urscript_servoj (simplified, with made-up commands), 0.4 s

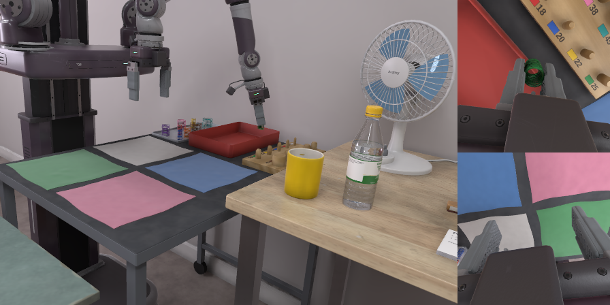R joints -31 19 22 111 0 27 31, 350 -12 245, 0 0 -100, 0 -100 0, 94. L joints 39 45 24 96 15 -1 -15, 398 466 117, 21 17 -96, 64 -77 0, 24. Torso joints 824. Base. Camera 1158 -701 421, -58 76 -30, 78 62 7
right: servoj([-0.5457, 0.3332, 0.3897, 1.9418, -0.0020, 0.4777, 0.5473])
right: rq_move(0)
left: servoj([0.6840, 0.7774, 0.4201, 1.6835, 0.2620, -0.0154, -0.2554])
left: rq_move(189)
set_torso([0.824])
set_base([0.000, 0.000, 0.0000])

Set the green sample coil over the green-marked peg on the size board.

right: servoj([-0.5460, 0.3326, 0.3898, 1.9425, -0.0008, 0.4774, 0.5467])
left: servoj([0.4688, 0.8988, 0.2039, 1.7827, 0.2860, -0.0163, -0.2769])
left: rq_move(196)
set_base([0.000, 0.000, -0.0001])
